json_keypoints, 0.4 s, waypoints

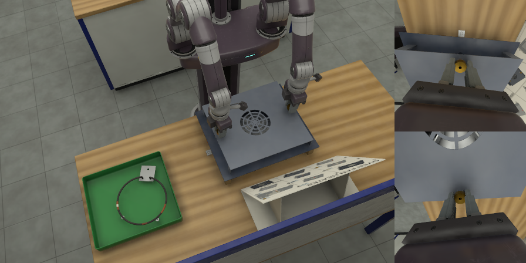R 440 -134 146, -1 0 -100, 97 24 -1, 25. L 403 165 146, 0 0 -100, 100 2 0, 26. Base. Camera 1088 -286 1277, -51 5 -86, 22 97 -7
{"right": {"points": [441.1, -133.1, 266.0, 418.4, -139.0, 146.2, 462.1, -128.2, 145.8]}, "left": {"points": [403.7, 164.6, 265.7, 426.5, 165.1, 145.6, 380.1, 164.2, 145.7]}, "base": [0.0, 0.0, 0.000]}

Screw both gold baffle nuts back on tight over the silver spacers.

{"right": {"points": [440.9, -132.6, 266.4, 432.6, -126.6, 146.4, 447.8, -139.6, 146.4]}, "left": {"points": [403.3, 163.4, 265.0, 408.9, 155.7, 145.0, 397.0, 171.8, 145.0]}, "base": [-0.3, 0.2, 0.001]}
